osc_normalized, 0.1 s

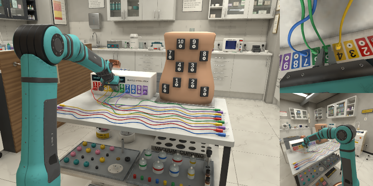R 811 -239 61, 64 -28 -71, 40 92 0, 12. Camera -530 -265 411, 96 -10 -27, -10 -100 0

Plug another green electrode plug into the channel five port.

[-0.020, 0.004, -0.003, 0.000, 0.000, 0.000, 1.00]
